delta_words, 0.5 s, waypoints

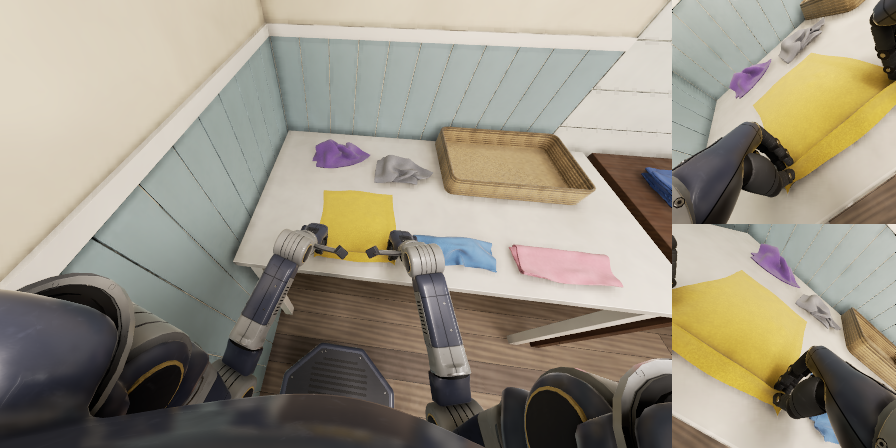R 173 634 328, -3 100 3, 9 -2 100, 1, tips 15 36 125, 20 52 126, 4 53 126, -13 47 122, -27 49 109. L -46 635 350, 4 100 1, -22 2 -98, 2, tips 15 -36 124, 21 -54 126, 4 -52 126, -13 -47 122, -28 -49 109. Base. Head 8 55. Camera 662, 0 82 57, 100 0 0

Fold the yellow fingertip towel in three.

R left 4 up 2 near 27 close 1t502518494i499490497m500496498r500500500l500500500 L left 4 up 3 near 23 close 2t501485494i499509497m500504498r500500500l500500500 B500500500 E500500
